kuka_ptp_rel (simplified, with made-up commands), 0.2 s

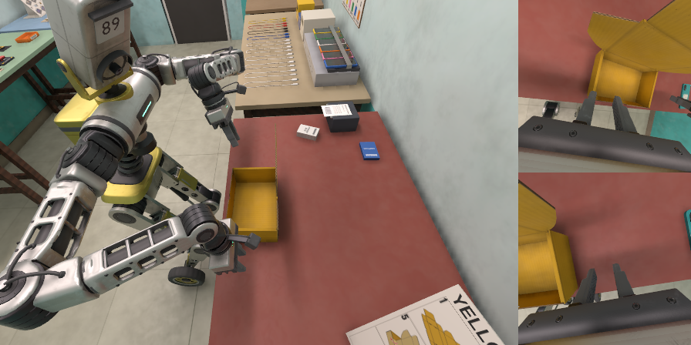R joints 113 84 -115 117 -96 74 29, 407 -376 112, 26 1 -97, 8 -100 1, 30. L joints 86 18 -69 120 -106 97 101, 368 -27 205, 34 -26 -91, 2 -96 28, 30. Torso joints 380. Base. Camera 504 -599 731, -8 64 -77, 100 4 -7

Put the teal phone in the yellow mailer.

R: PTP_REL {A1 -1.10, A2 2.20, A3 1.05, A4 -7.22, A5 2.90, A6 2.03, A7 -11.12}
L: PTP_REL {A1 0.30, A2 3.41, A3 7.46, A4 4.69, A5 4.74, A6 -1.50, A7 3.14}
